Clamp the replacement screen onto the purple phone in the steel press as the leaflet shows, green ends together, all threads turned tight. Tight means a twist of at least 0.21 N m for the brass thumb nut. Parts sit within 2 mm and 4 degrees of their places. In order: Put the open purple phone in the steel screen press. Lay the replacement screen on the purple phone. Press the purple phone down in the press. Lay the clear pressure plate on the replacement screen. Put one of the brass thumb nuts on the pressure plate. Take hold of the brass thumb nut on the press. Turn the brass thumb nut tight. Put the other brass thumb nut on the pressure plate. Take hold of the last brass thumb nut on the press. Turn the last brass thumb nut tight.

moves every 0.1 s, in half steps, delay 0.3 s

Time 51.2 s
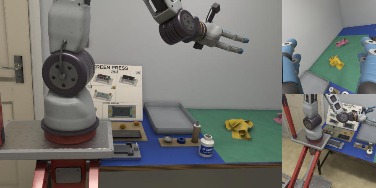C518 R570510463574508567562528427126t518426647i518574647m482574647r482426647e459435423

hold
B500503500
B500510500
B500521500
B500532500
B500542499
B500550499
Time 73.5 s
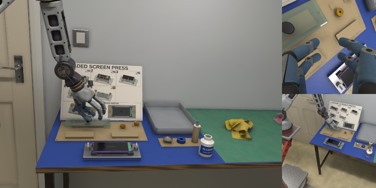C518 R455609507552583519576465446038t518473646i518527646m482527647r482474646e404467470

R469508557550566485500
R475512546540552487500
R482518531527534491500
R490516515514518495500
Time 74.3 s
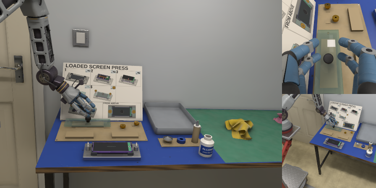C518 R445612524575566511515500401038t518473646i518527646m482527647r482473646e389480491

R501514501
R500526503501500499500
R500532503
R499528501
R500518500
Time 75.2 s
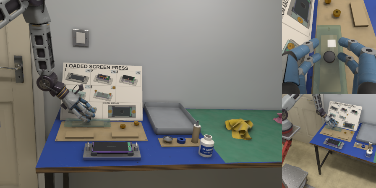C518 R445619524575565512515500401038t518473646i518527646m482527647r482474646e390486495

Rt500508500i500492500m500491500r500508500
Rt500510500i500489500m500489500r500511500
Rt500502499i500497499m500496499r500503499
Rt500503498i500494498m500492497r500506498
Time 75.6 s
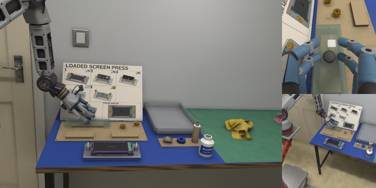C518 R445619524575565512515500401030t518477646i518523646m482523647r482477646e390487495

Rt500505497i500491496m500488494r500511495
Rt500507498m500487495r500512496
hold
R500494500
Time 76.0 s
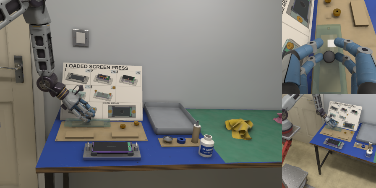C518 R445619524575565512515500401016t518483645i518515645m482519646r482480646e390487495

R500474500
R502450496
R513436479t500499500
R528438457
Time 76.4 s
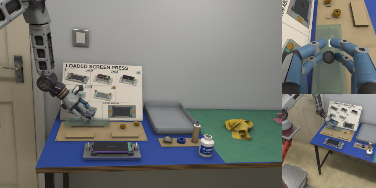C518 R446617524575565512515500401005t518488644i518509642m482519646r482480646e390485494

R544458427
R556482408500502500500
R561496399
R561498399
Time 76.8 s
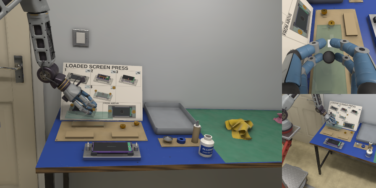C518 R449606518575565512516500401006t518487644i518509642m482518646r482480646e391476487

R559500399500502500500
R560500401
R561500399499502499500
R560500401
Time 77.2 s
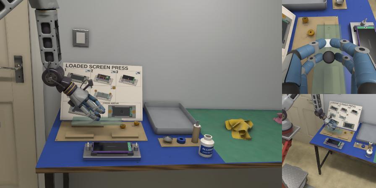C518 R463605497575565511515500401006t518487644i518509642m482519646r482480646e403472476

R554502409500502500500
R545504423
R532510447
R519516471
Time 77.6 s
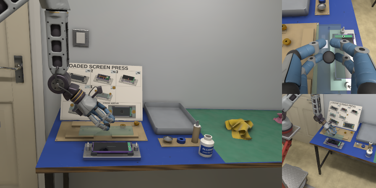C518 R477605474575565510513500401006t518487644i518509642m482518646r482480646e420471460

R507512487
R502504496
hold
hold
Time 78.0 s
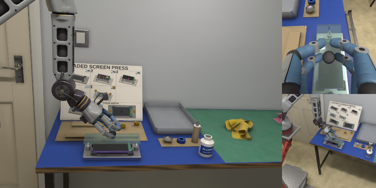C518 R482608466575565510513500401006t518487644i518509642m482518646r482480646e427473454

hold
hold
hold
hold
